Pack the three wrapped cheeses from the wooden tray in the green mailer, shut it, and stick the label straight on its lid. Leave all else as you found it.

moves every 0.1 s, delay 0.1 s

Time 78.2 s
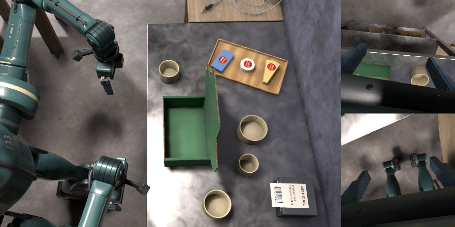C565 R460743300500600500490500401110e435698229 L451729388500600500511500599110e391680433

hold
R500498500 L500498500
R500492500e500492500 L500491500e500491500
R500483500e500483500 L500483500e500482500
R500476500e500477500 L500476500e500477500
R500473500e499475500 L500473500e500476499
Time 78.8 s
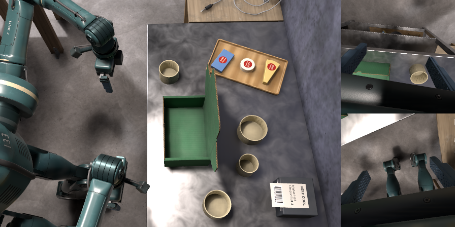C565 R460736300500600500490500401110e435692229 L451723388500600500511500599110e391674433

R500474500e499476500 L500474500e500476499
R500477500e500478500 L500477500e500478500
R500479500e500479500 L500480500e500479500
R500480500e500479500 L500480500e500479500
R500480500e500479500 L500480500e500479500
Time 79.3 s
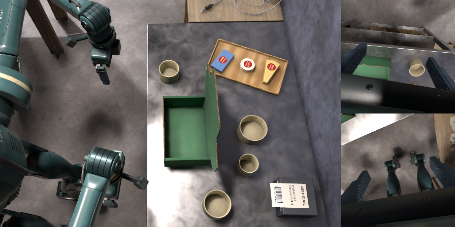C565 R460724300500600500490500401110e435680229 L451710388500600500511500599110e391662433

R500484500e500481499 L500484500e500481501
R500492500e501488499 L500492500e501488502
hold
hold
hold
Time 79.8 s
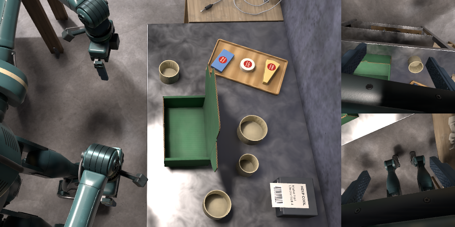C565 R460720300500600500490500401110e435674229 L451706388500600500511500599110e391656434

hold
hold
B500501499
B500503497
B500507494
B500511491
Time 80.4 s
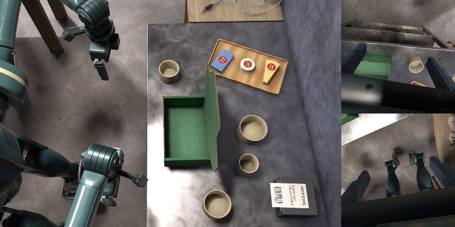C565 R460720300500600500489500401110e434674229 L451706388500600500511500599110e392656434

B500514487
B500517484
B501519482
B501522480
B501525477
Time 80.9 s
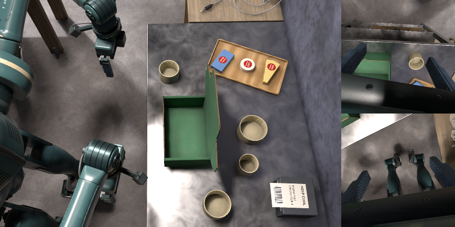C565 R460720303500600500484500401110e431674234 L456706391500600500517500599110e401656441

B500528474
B500530472
B501532471
B501534469
B501536467
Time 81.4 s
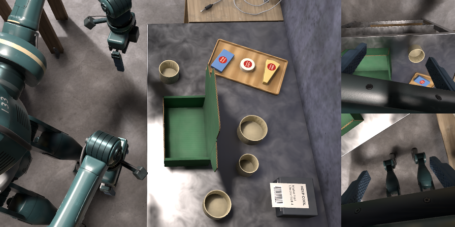C565 R461720308500600500474500403110e425674243 L466706396500600500527500596110e417656452

B501537466
B502538465
B502539464
B502540463
B501540463
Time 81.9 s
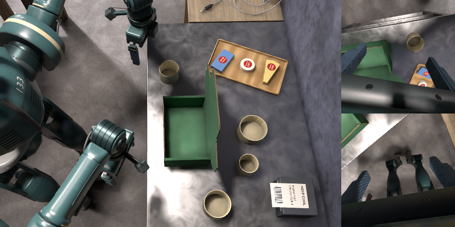C565 R464720314500600500462500408110e419674255 L480706401500600500539500592110e439656463

B501540463
B501540464
B502540464
B502539464
B501538465
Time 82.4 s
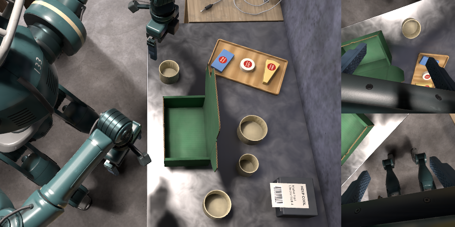C565 R467720321500600500449500414110e415674268 L495706405500600500551500586110e462656471

B501536467
B501534468
B501533470
B501531472
B501529474
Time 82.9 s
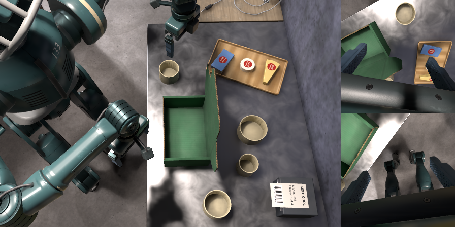C565 R471720326500600500439500420110e413674279 L509706406500600500561500579110e483656476

B501526476
B500524478
B500521480
B500518483
B500515486
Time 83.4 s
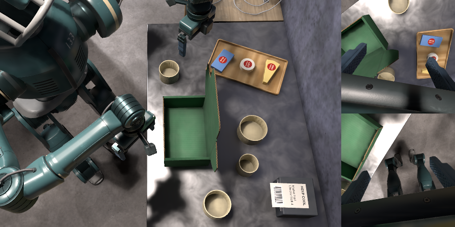C565 R474720329500600500433500426110e412674287 L518706406500600500567500574110e498656478

B500511490
B500508493
B500505495
hold
hold
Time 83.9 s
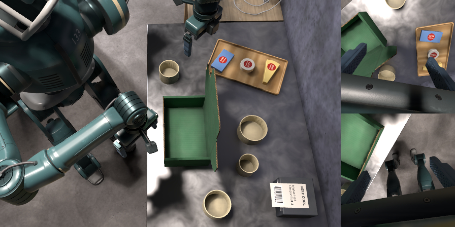C565 R475720330500600500431500428110e411674289 L521706405500600500570500572110e503656478

hold
R498494498503508502460 L506500498498506496460
R496489495506518504460 L514500496497514491460
R493488491509526507460 L520500495495520485460
R491490488510531509460 L524500495494523482468
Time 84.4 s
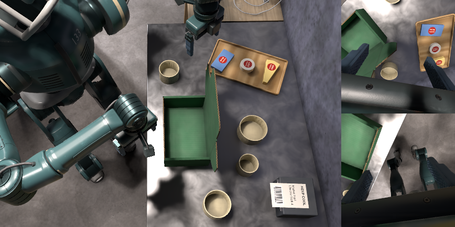C565 R474717329496600506419501441093e410674288 L525706404508600496578496562093e503659480

R490491486510534511460 L527501496493524480500
R490492485511535512460 L529503497494524479500
R490494484511535512465 L531505496494524478500
R491494484510535513500 L532506495496523477500
R491494485510535514500e485501492 L534509494497522476500
